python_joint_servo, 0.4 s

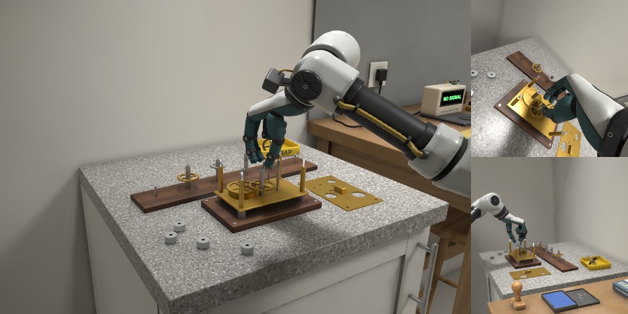R joints 12 17 108 1 -79 24, 500 -351 978, 9 -3 -100, 93 -35 10, 15, tips 15 32 125, 23 61 126, 7 62 125, -10 40 66, -22 40 58. Torso joints 440. Base. Camera 200 306 1227, 45 -83 -32, -88 -48 0
arm.servo_j([0.202, 0.298, 1.878, 0.020, -1.385, 0.411])
arm.gripper.move(0.015)
arm.move_thumb(0.015, 0.032, 0.125)
arm.move_index(0.023, 0.061, 0.126)
arm.move_middle(0.007, 0.062, 0.125)
arm.move_ring(-0.010, 0.040, 0.066)
arm.move_little(-0.022, 0.040, 0.058)
torso.move(0.440)
base.move(0.000, 0.000, 0.000)

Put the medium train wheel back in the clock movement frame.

arm.servo_j([0.215, 0.304, 1.898, 0.027, -1.419, 0.410])
arm.move_thumb(0.015, 0.031, 0.125)
arm.move_ring(-0.010, 0.041, 0.066)
arm.move_little(-0.021, 0.039, 0.060)
